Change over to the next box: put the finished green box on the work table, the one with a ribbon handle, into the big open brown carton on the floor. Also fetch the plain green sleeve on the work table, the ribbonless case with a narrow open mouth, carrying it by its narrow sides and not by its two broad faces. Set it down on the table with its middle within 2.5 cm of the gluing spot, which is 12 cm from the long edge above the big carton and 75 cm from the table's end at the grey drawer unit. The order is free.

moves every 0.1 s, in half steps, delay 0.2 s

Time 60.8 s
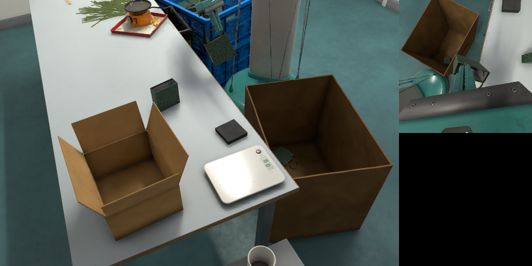C545 R518685572535587464437493422002e484650642

R611510486499474507500e569504453
R611522486501474506500e571502457
R605538487501476506500e574514462
R594556488501484508500e577524472
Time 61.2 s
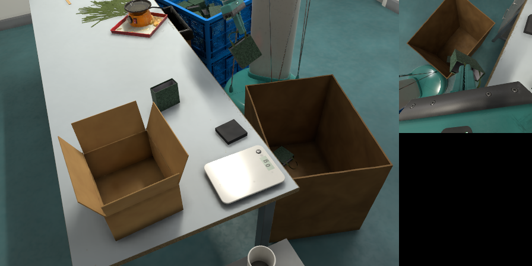C545 R544688568537589472456491411002e499651631

R583568490502494510500
R567582493506502512500
R553594494507506513500
R541600497507506513500
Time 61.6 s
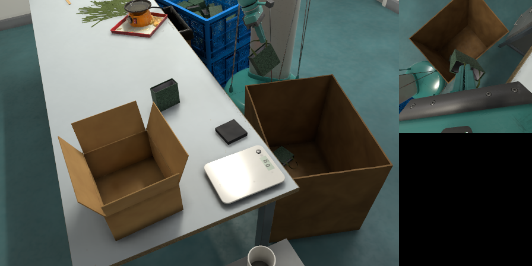C545 R560700566535591478463491407002e515658626

R531606499507506513500
R527608498506508512500
R527606498506508512500
R527606498507508513500
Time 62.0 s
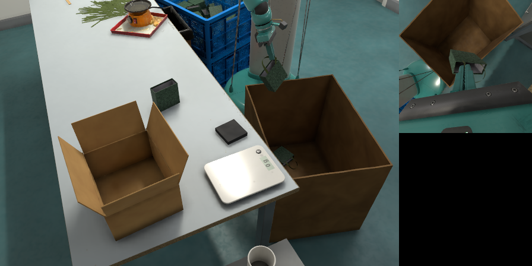C545 R569722565526595483461494408002e529668625

R524608499506508515500
R524608499506508515500
R524604499504508514500
R523592500506508512500e586520482
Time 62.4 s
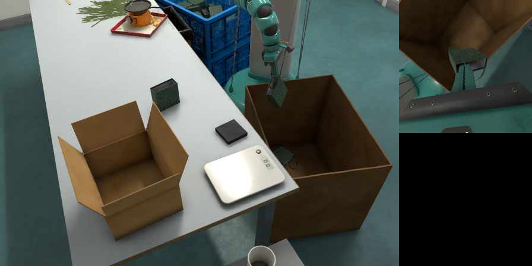C545 R575745565517598488457496410002e547675623

R520582501504508511500e574516478
R517564498502504510500e564500472
R513546500502502507500e552482467
R507524501e530482475
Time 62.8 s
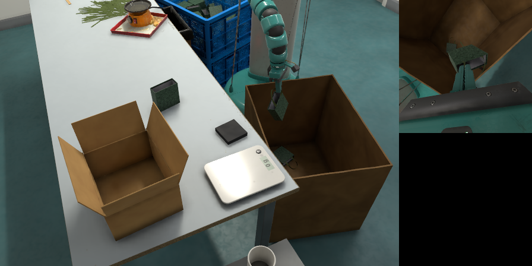C545 R580765565509599492453497412002e564677618

Re510492490
hold
hold
hold
